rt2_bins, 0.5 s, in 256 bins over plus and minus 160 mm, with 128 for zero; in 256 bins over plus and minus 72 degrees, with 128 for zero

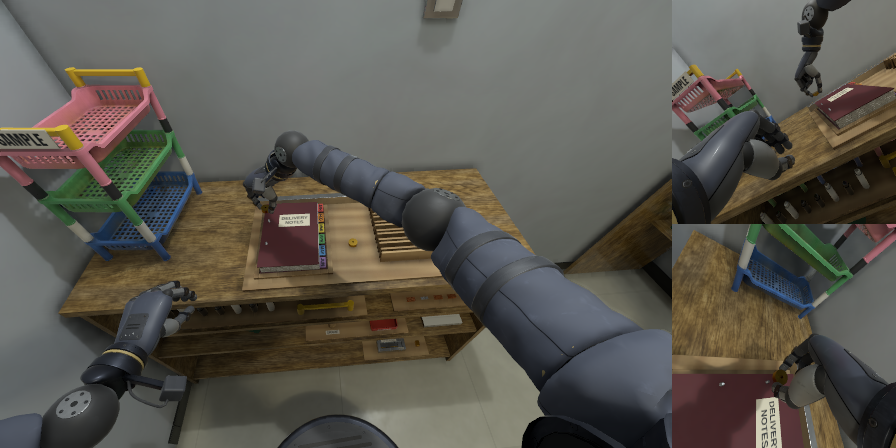R 660 108 103, 0 0 -100, 54 84 -1, 10, tips 15 29 124, 15 63 125, 7 45 63, -10 43 56, -22 42 51. L 406 248 102, 55 -14 -82, -83 4 -56, 8, tips 15 -35 124, 21 -58 126, 4 -58 125, -12 -59 122, -28 -61 109. Base. Head -8 48. Camera 128 -10 612, 66 -9 -75, -13 -99 0

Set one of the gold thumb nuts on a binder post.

0 129 128 121 128 128 128 255 128 128 128 128 128 128 128 128 128 128 128 128 128 128 128 128 128 128 128 128 128 233 128 128 128 128 128 128 128 128 128 128 128 128 128 128 128 128 128 128 128 128
